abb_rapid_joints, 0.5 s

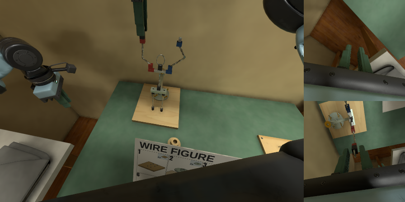R joints 147 8 -89 60 -69 107 -14, 559 -47 405, 0 0 -100, -94 35 0, 24. L joints 124 49 -95 97 93 -89 -33, 539 281 161, -1 0 -100, -99 -17 1, 17. Torso joints 367. Base. Head -10 52. Camera 203 -13 529, 61 -11 -79, -17 -98 0
T_ROB_R: MoveAbsJ [146.5,8.3,-89.3,60.2,-68.7,106.7,-14.2], vmax, fine, tool0;
T_ROB_R: g_MoveTo 24.4;
T_ROB_L: MoveAbsJ [124.0,49.4,-94.9,96.7,92.8,-88.5,-33.2], vmax, fine, tool0;
T_ROB_L: g_MoveTo 17.0;
Set_torso [366.5];
Set_base [0.0,0.0,0.0];
Set_head [-9.9,52.0];

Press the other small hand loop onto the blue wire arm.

T_ROB_R: MoveAbsJ [149.3,18.2,-86.7,73.3,-65.7,109.2,-9.3], vmax, fine, tool0;
